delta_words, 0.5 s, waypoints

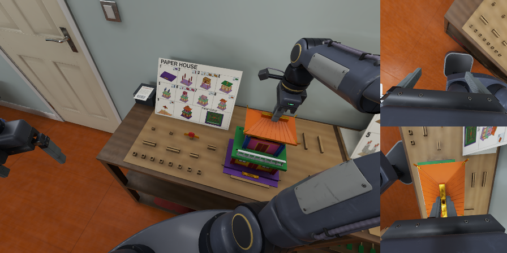R 293 433 398, 0 100 0, 28 0 96, 12. L -367 365 182, 0 100 0, 96 0 29, 110. Base. Camera 727, 0 78 63, 100 0 0

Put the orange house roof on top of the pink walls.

R left 7 down 15 near 10 tipaway 0 close 12 L right 0 tipaway 0 B500500500
